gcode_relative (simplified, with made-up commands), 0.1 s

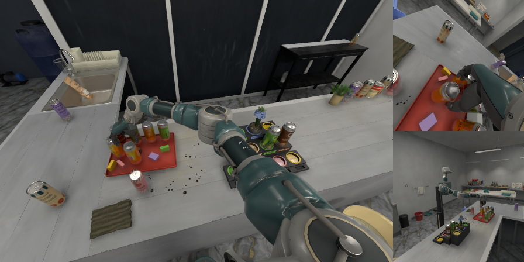R 679 34 171, 1 0 -100, 35 94 0, 70, tips 15 4 125, 24 89 126, 7 89 126, -10 40 67, -21 39 60. Base. Head -28 46. Camera 127 -41 717, 61 -32 -72, -47 -88 0

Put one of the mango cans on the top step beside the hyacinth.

G91 G1 X-1.3 Y-0.4 Z-7.1 A0.0 B0.0 C0.0 S69.9
